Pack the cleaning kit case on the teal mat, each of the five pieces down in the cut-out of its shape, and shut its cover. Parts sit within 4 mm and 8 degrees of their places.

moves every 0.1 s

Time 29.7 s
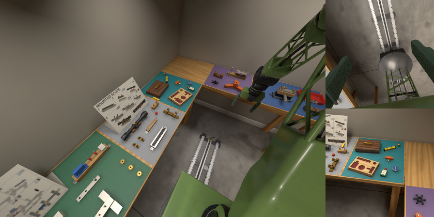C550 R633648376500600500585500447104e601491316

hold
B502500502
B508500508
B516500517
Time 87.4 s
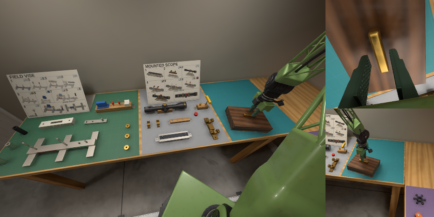C550 R643647363500600500490500400032e608490310

R499450498
R498458496
R496476494
R495490492
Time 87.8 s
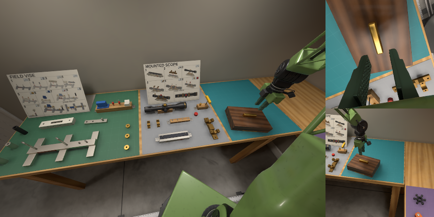C549 R642632361500600500490500400032e600481299

R497498495
hold
hold
hold
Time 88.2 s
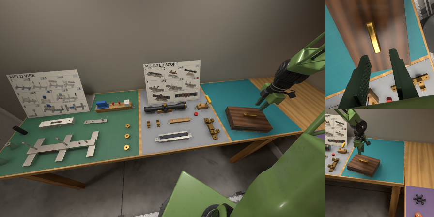C550 R641632360500600500490500400032e599481297

hold
hold
hold
hold
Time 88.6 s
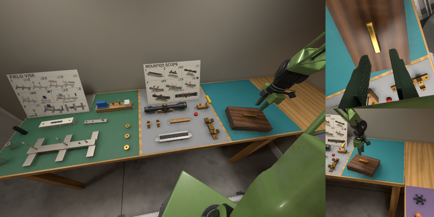C550 R641632360500600500490500400032e600481297

hold
hold
hold
hold
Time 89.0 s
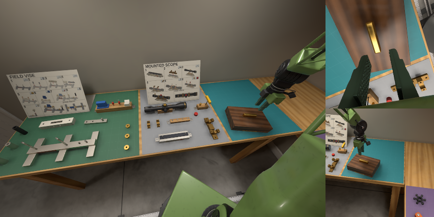C550 R641632360500600500490500400032e600481297

done
